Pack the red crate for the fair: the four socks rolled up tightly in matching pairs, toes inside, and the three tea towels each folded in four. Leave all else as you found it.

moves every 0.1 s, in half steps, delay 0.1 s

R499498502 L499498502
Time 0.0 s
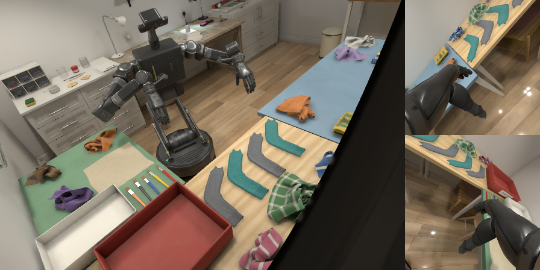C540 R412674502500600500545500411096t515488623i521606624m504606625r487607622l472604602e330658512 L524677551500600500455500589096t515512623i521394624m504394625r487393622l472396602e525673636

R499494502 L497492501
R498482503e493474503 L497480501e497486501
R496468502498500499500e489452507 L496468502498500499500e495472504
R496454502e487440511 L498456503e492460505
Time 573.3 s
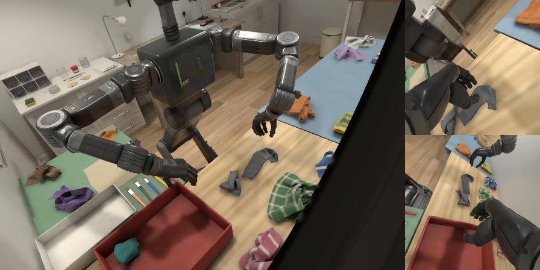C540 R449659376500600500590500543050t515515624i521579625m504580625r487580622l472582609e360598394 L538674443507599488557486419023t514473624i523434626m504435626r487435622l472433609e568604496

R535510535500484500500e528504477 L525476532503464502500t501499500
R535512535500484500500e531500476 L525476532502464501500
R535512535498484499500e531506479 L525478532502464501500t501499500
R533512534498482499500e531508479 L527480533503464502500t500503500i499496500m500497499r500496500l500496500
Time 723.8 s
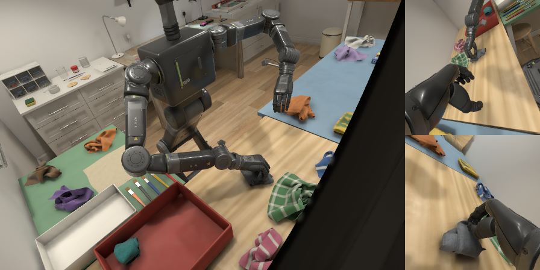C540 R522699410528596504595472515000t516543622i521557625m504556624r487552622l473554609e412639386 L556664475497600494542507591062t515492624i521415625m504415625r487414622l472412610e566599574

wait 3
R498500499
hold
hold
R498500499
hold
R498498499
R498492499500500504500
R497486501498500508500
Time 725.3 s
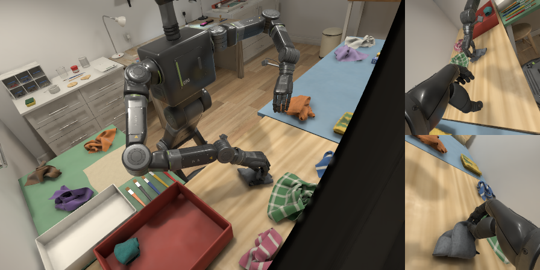C540 R521695410517598503597482515000t516543622i521557625m504556624r487552622l473554609e415635384 L556664475497600494542507591062t515492624i521415625m504415625r487414622l472412610e566599574

R487466502497500521500
R482468499498500520500e518464485
R479470499498500520500
R476472497497500521500
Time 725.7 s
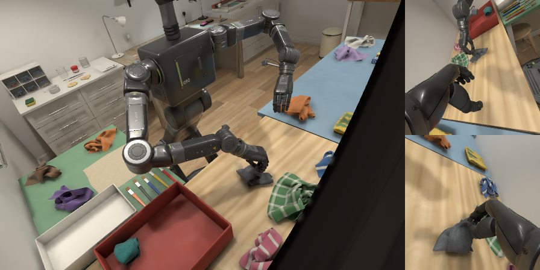C540 R518688410502600500599498516000t516543622i521557625m504556624r487552622l473554609e419629381 L556664475497600494542507591062t515492624i521415625m504415625r487414622l472412610e566599574

R474474501498500520500
R474478501498500520500
R473480498497500517500
R473480498498500515500
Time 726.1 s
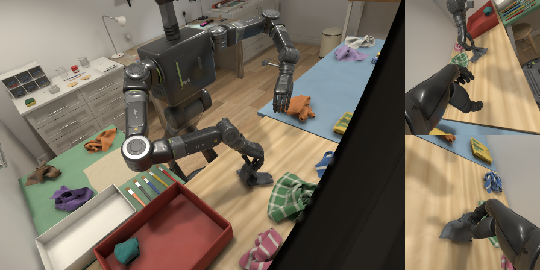C540 R512683410488599498598512515000t516543622i521557625m504556624r487552622l473554609e421623379 L556664475497600494542507591062t515492624i521415625m504415625r487414622l472412610e566599574

R471484499499500513500
R472488500497500512500
R478492498498500511500
R484492500499500506500
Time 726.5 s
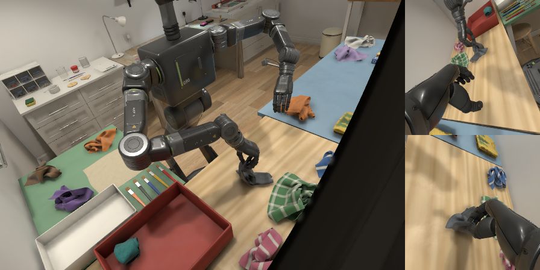C540 R507681409479598496596522515000t516543622i521557625m504556624r487552622l473554609e421620378 L556664475497600494542507591062t515492624i521415625m504415625r487414622l472412610e566599574

R491496499500500504500
R496498500
hold
hold
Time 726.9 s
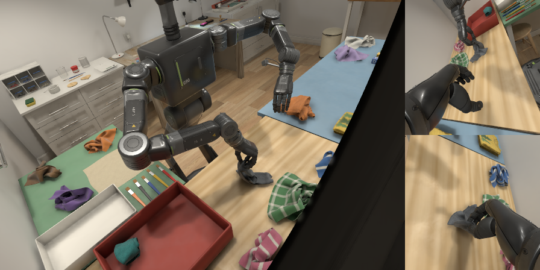C540 R505680409476597496596525515000t516543622i521557625m504556624r487552622l473554609e421619378 L556664475497600494542507591062t515492624i521415625m504415625r487414622l472412610e566599574

hold
R504498500500500496500
R512500500501502491500
R519502500502502489500
R522502502501504487500
R525504501502504485500
